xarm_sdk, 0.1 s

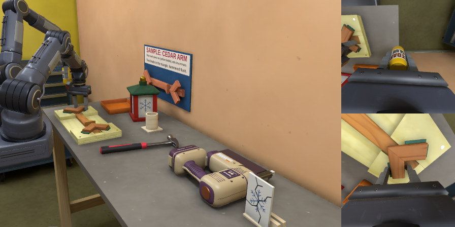R 390 267 908, 0 0 -100, -72 70 0, 50. L 374 497 1043, 0 0 -100, 10 100 0, 40. Base. Camera -37 -1391 1411, 49 82 -31, 86 -51 1
right.set_servo_cartesian([389.7, 266.8, 908.3, -180.0, -0.1, -134.3])
right.set_gripper_position(387)
left.set_servo_cartesian([374.0, 496.5, 1043.3, 180.0, -0.3, 174.4])
left.set_gripper_position(311)
base.move(0.0, 0.0, 0.0)

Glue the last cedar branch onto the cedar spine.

right.set_servo_cartesian([390.7, 265.6, 920.4, -180.0, -0.1, -134.4])
left.set_servo_cartesian([390.0, 465.1, 1052.1, 180.1, -0.3, 174.9])
left.set_gripper_position(282)
base.move(0.0, 0.1, 0.0)
